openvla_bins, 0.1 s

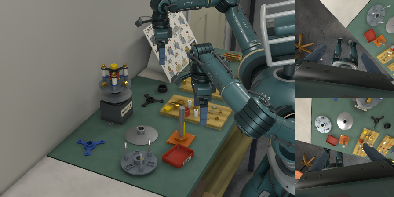R 52 -173 1812, 2 85 52, -6 -52 85, 110. L 169 43 1475, 2 85 52, -6 -52 85, 110. Base. Camera 1198, -2 -85 -52

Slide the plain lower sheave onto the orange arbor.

127 130 130 128 133 130 162 128 128 128 128 128 128 255 128 128 128
